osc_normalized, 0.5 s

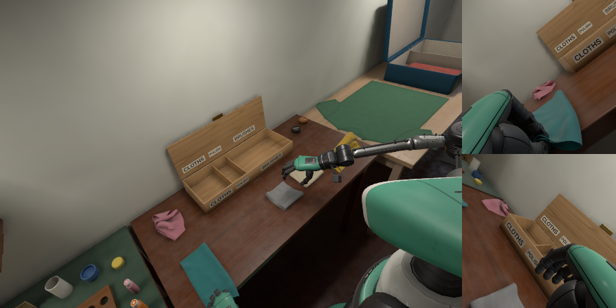R 518 -200 944, 32 22 -92, 75 54 38, 60, tips 15 10 124, 21 84 125, 4 84 125, -13 85 122, -27 87 109. L 418 276 822, 61 -6 -79, -79 7 -61, 0, tips 13 -37 125, 18 -51 126, 5 -48 126, -12 -47 122, -27 -49 109. Base. Camera 97 329 1692, 65 -40 -65, -62 -77 -15

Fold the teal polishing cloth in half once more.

[0.000, 0.000, 0.000, 0.000, 0.000, 0.000, -0.25, 0.000, 0.000, 0.000, 0.000, 0.000, 0.000, 0.000, 0.000, 0.000, 0.000, 0.000, 0.000, 0.000, 0.000, 0.000, 0.186, 0.006, 0.186, 0.041, 0.375, 0.033, 1.00, 0.000, 0.000, 0.000, 0.000, 0.000, 0.000, 0.000, 0.000, 0.000, 0.000, 0.000, 0.000, 0.000, 0.000, 0.000, 0.000, 0.000, 0.000]
